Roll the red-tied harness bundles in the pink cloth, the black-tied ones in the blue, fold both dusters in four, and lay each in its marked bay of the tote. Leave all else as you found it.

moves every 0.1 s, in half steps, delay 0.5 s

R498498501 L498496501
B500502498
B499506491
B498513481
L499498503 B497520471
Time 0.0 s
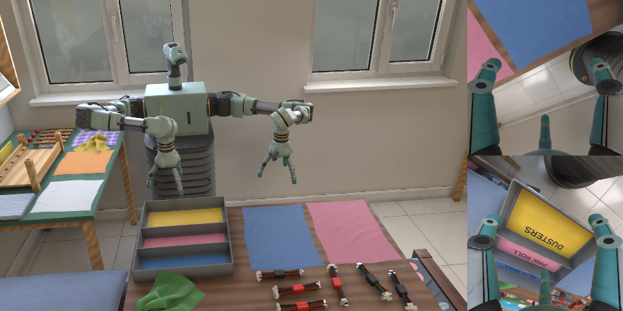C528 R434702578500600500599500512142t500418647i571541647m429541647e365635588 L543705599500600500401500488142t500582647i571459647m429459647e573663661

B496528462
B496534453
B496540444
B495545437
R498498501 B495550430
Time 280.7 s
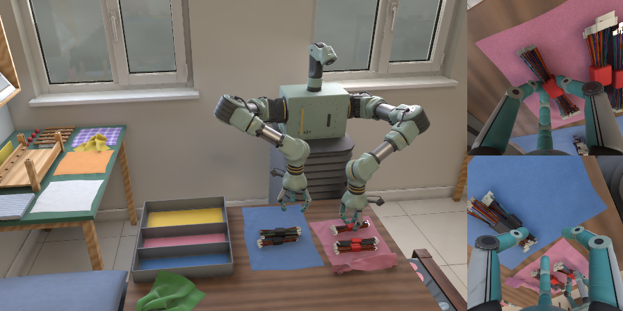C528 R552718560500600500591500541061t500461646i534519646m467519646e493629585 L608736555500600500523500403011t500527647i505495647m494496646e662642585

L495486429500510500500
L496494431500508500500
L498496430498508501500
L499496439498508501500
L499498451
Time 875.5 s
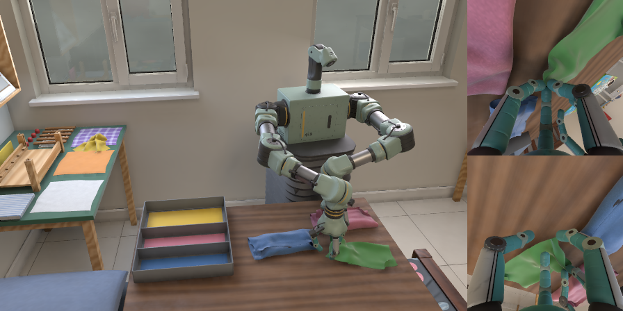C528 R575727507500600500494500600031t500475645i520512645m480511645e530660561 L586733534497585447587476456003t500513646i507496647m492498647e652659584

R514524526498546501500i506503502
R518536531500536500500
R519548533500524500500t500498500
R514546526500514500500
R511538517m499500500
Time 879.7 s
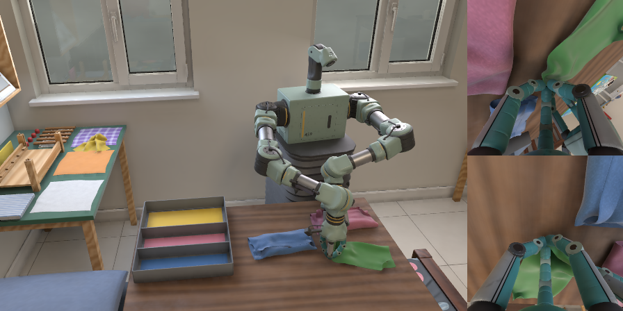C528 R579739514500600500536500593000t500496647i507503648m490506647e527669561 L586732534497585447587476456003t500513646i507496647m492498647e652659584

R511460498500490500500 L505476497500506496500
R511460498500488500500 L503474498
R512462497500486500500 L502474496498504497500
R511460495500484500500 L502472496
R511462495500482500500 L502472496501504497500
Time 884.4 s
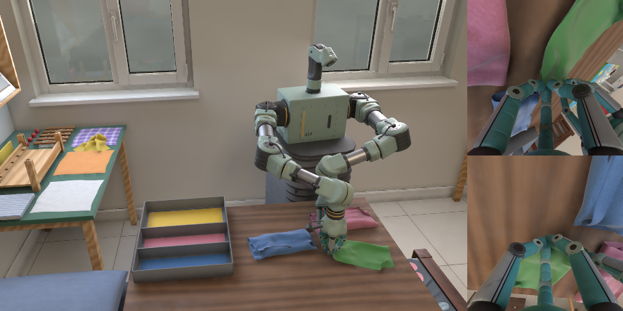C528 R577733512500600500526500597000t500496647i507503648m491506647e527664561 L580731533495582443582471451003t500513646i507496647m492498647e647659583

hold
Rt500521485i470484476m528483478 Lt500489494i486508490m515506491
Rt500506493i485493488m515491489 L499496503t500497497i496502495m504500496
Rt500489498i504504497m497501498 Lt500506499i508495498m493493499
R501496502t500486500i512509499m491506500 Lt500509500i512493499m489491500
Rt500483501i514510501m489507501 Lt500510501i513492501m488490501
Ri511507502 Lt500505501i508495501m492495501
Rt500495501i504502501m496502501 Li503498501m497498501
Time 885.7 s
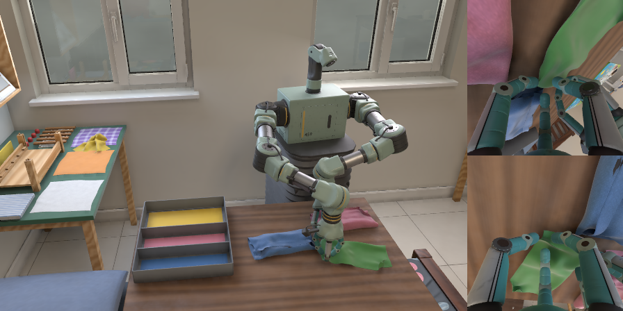C528 R575735511500600500524500597029t500477646i520511647m480511647e526665561 L578733533495582443582471451029t500522646i519489646m481489646e645660583

R497496499
L499496506
R497496499 L499496506
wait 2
L499498503
hold
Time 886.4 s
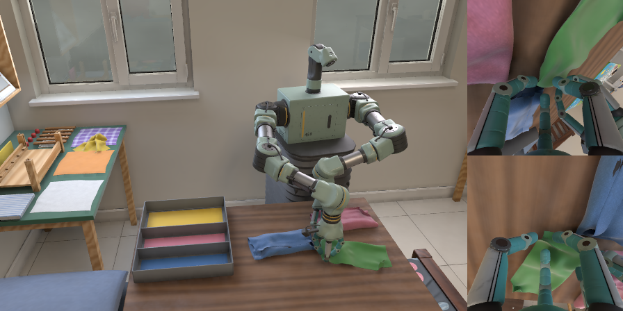C528 R575735510500600500524500597028t500478646i519511647m481511647e526665561 L578733533495582443582471451029t500522646i519489647m481489647e645660583

hold
R499488503 L502486506504500500500
R498478501 L501476509509500499500
R498466497 L504462509515502498500
R500458493 L505458511521502496500
R502456489500496500500 L510464508526502495500
R504460488500494500500 L518472505528500496500
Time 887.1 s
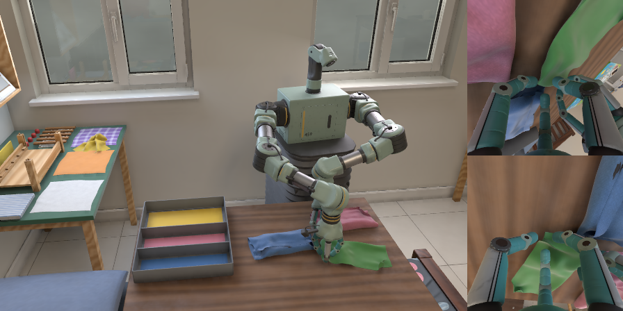C528 R574735510500600500524500597028t500478646i519511647m481511647e526665561 L577733534495582443582471451029t500522646i519489647m481489647e645660583

R506464487500492500500 L527480502528498496500
R509468487500492500500 L538484500528498496500
R513470487500492500500 L547486496528498496500
R516474485498492501500 L558488494530498495500
R518478484498492501500 L569490489530498495500
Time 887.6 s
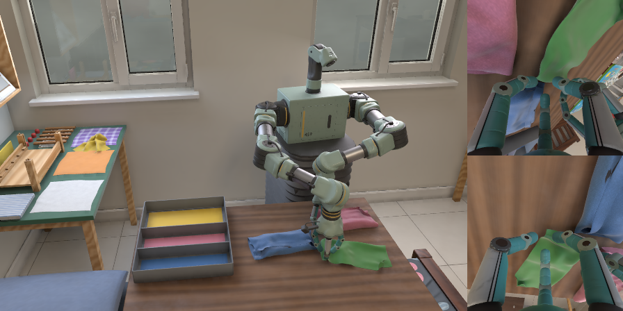C528 R574728508500600500523500597028t500478646i519511647m481511647e527661561 L579727535496589454581476446029t500522646i519489647m481489647e645655584

R520482483498492501500 L574492486528498496500
R519488485 L570494486524498497500
R519490488500494500500 L559496488519498497500
L541496493
L522496498506500498500
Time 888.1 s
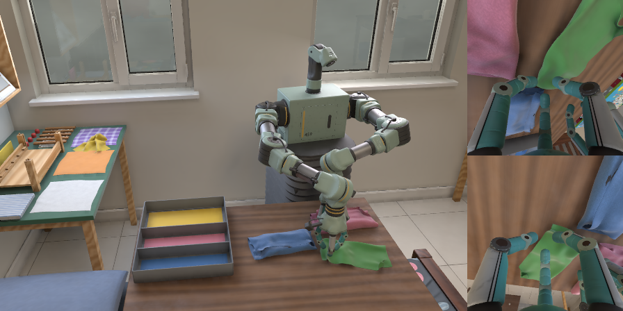C528 R577723505500600500518500598028t500478646i519511647m481511647e533658561 L588725535500596473581484444029t500522646i519489647m481489647e648653584

hold
hold
L499498503
R500498504
Rt500492500i507504500m493504500 L504506500503500501500t500508500i507496500m493496500
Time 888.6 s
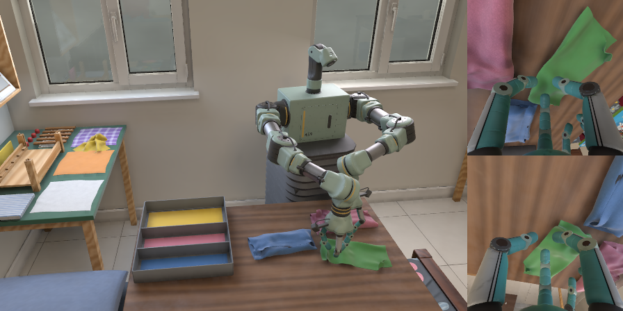C528 R580722502500600500514500599028t500478646i519511647m481511647e540658561 L598724533502599485582490443029t500522646i519489647m481489647e652652584

Rt500489500i509506500m491505500 L510522494510502501500t500511500i509495500m491495500
R498498504 L517538489518502503500
R497498502i505503500 L519552485525504503500
R493498500500498500500 L517552486524504504500
R493496500 L514546489
R494496502 L508534495
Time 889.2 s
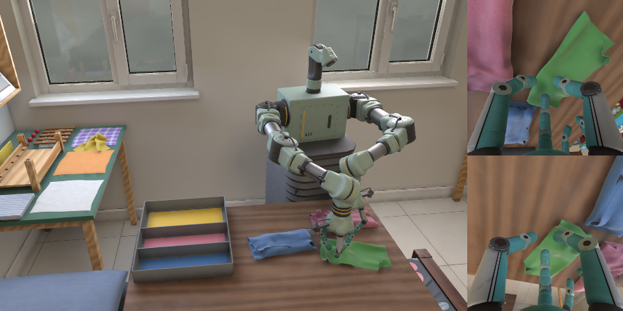C528 R580722502500600500514500599043t500470647i525515647m475515647e540658561 L599726532502599488581492442043t500530647i525485647m475485647e651653584

R494496502 L506526498
R494496502500498500500 L504522502
R493496500 L502520503
L501516502
R497498502498498501500 L499512503500500500500
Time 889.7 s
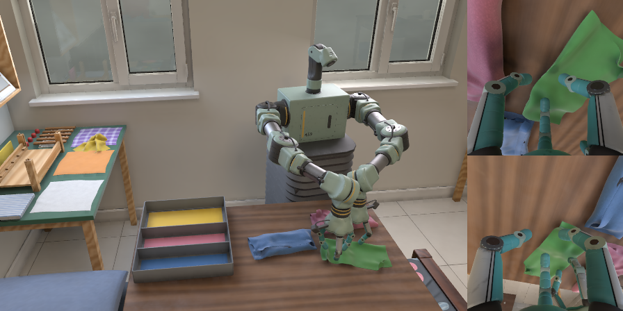C528 R579722501500600500513500599050t500467646i529517647m472516647e540658561 L602735530500600500580500440050t500533646i528484647m472484647e646661583

hold
R498498504 L500502504m499500500
hold
hold
Lt500495500i496503500m504502500
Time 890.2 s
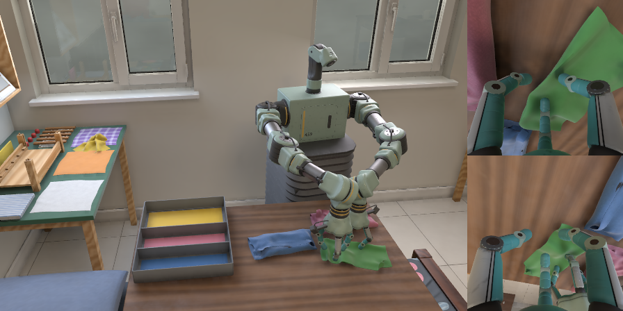C528 R578722500500600500512500599050t500467646i529517647m472516647e540658561 L602739529500600500580500440049t500533646i528484647m472484647e646664583

hold
Li496503500
Lt500495500i495502500m504502500
Lt500495500i495502500m503502500
Li495502500m503502500
Lt500495500i496503500m503502500
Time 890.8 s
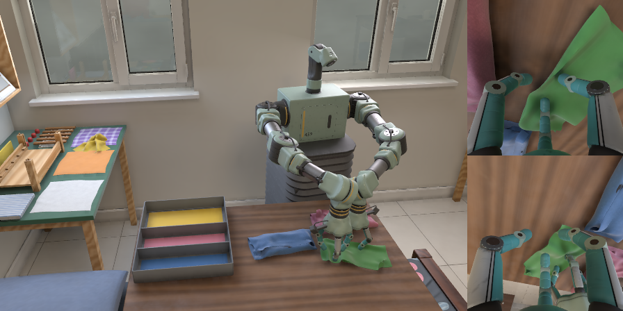C528 R577722500500600500512500599050t500467646i529517647m472516647e540658561 L602739529500600500580500440043t500530646i525486647m475485646e645664583

Lt500495500i496503500m503502500
Li496503500m503502500
Lt500496500i495503500m503502500
Lt500496500i495503500m503502500
Lt500496501i495503500m503502501
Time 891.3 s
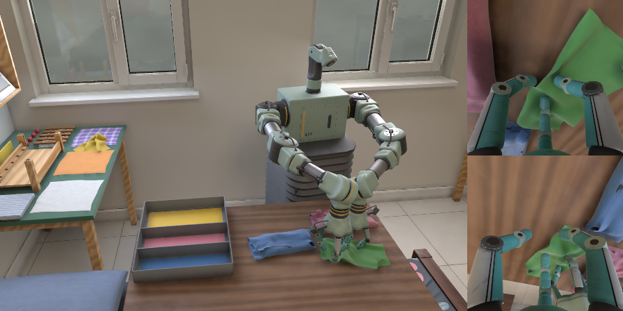C528 R577722500500600500512500599050t500467646i529517647m472516647e540658561 L602739529500600499580500440033t500525646i520488647m478487646e645664583

Lt500496500i495503499m503502500
Lt500495500i495503499m504502500
Lt500494500i495503500m504503500
Li496502500m504503500
Lt500495500i496502500m504503500
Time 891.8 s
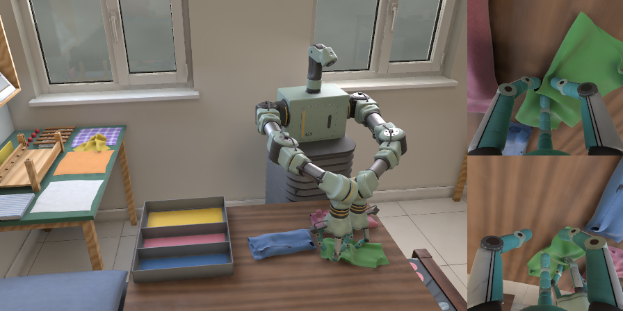C528 R577722500500600500512500599050t500467646i529517647m472516647e540658561 L602739529500600499580500440020t500518646i513492647m482489646e645664583

Lt500494500i495503500m505503500
Lt500499499i494503499
Li493504499m506503499
Li497501498m506504499
Lt500493498i493503496m506503497
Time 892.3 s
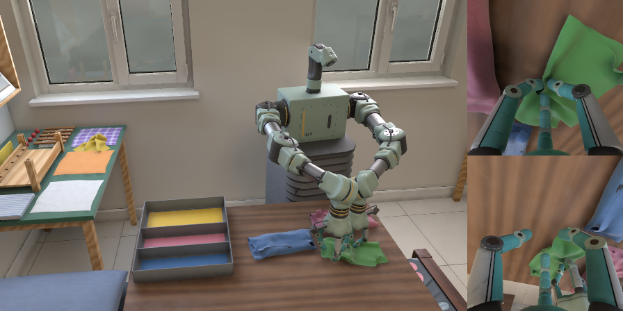C528 R577722500500600500512500599050t500467646i529517647m472516647e540658561 L602739529500600499580500440010t500513647i509495647m486492647e645664583

Lt500488496i487506492m511506494
Lt500484493i482509488m516509490
Li481510488m516510490
Lm516510490
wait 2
L502500506497500499500
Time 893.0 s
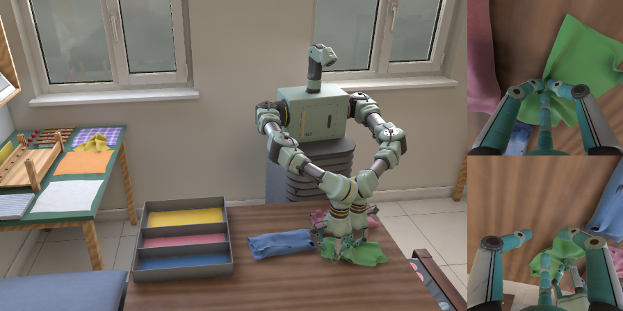C528 R577722500500600500512500599050t500467646i529517647m472516647e540658561 L602739529500600500580500440006t500511647i507496648m489493647e645664583

L502496506492500498500
L503490508486500497500
L501486509480500499500
L504484509471498499500
L502484511464498504500i483511488
L502486511457498506500
L500488512455498507500
L501490513453498509500e555494512
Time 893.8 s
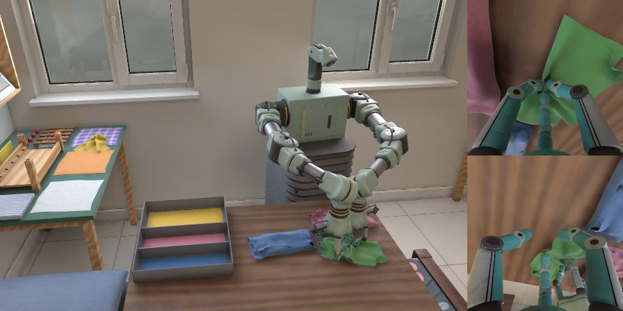C528 R577722500500600500512500599050t500467646i529517647m472516647e540658561 L602738530501600494580495440004t500510647i506496648m489494647e648662584

L500492512456498509500
L502494511462498508500
L501496509470498505500
hold
L500498504489500502500
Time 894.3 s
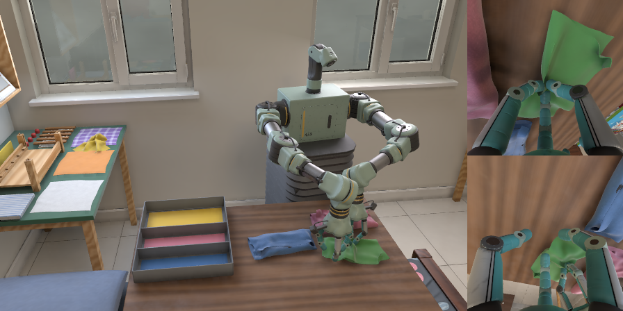C528 R577722500500600500512500599050t500467646i529517647m472516647e540658561 L602736530499596470581483444004t500510647i506496647m489494647e660660585

hold
L499498503498500501500
hold
hold
R523498514
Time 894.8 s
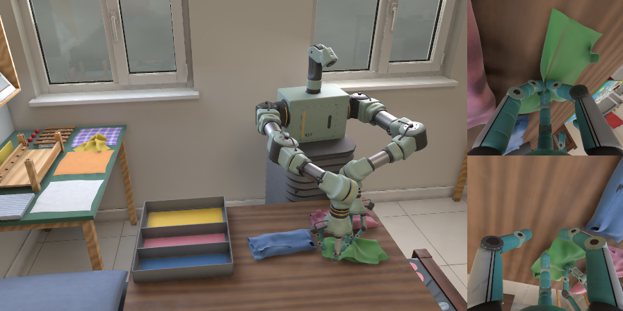C528 R577722500500600500512500599050t500467646i529517647m472516647e540658561 L602735531496587450582474449004t500510647i506496647m489494647e665660587

R551500524500502500500
R586508538
R606516546500504500500
R603532550
R586548549500504500500
R557566542
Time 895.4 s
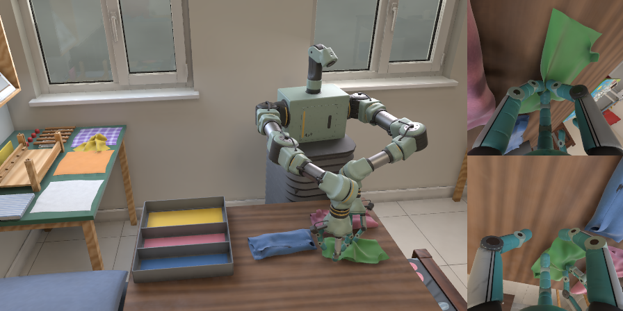C528 R580722501500600500512500599050t500467646i529517647m472516647e541658561 L602735531496586449583474450004t500510647i506496647m489494647e665660587

R536574534
R517564522
R507548515
R501530509
R499518506
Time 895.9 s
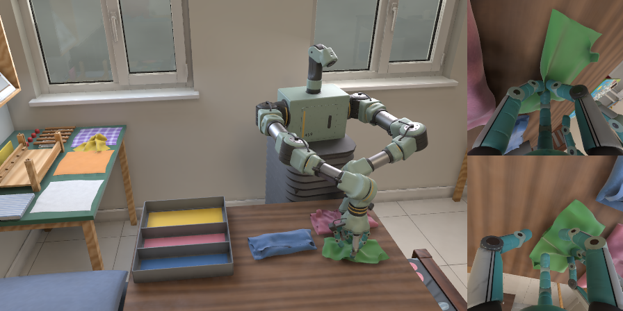C528 R597727509499600500514500599050t500467646i529517647m472516647e551662562 L602735531496586449583474450004t500510647i506496647m489494647e665660587

R499510506
hold
hold
hold
Rt500505500i497499501m505497500
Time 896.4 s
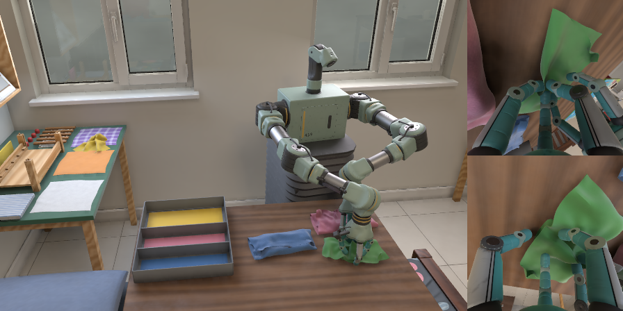C528 R600739512500600500515500599050t500467646i529516646m472516647e552668562 L602735531496586449583474450004t500510647i506496647m489494647e665660587

hold
Rt500505500i497499501m505497500
Rt500505500i496498500m505497499
Rt500505500i496498500m505497499
Rt500505500m505497500
Rt500505500i497498500
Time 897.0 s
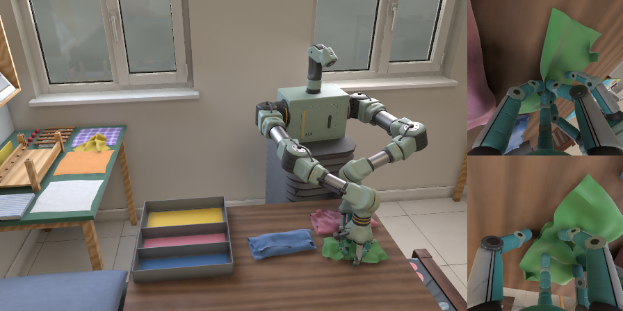C528 R600739512499600500515500599046t500469646i528516646m474515647e552669563 L602735531496586449583474450004t500510647i506496647m489494647e665660587

Rt500505500i497498501m504498500
Rt500505500m505497500
Rt500505500i497499501
Rt500505500i496498501m504497500
Rt500505500m505497500
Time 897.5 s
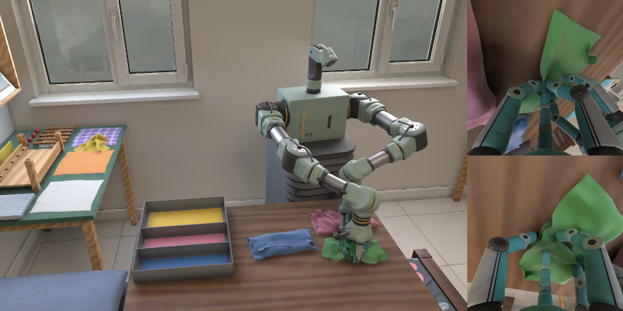C528 R600739512499600500515500599032t500478646i525514646m481511647e552669563 L602735531496586449583474450004t500510647i506496647m489494647e665660587

Rt500505500i496498500m505497500
Rt500505500i501501500m505497500
Rt500505500m505497499
Rt500505500m506497500
Rt500506500
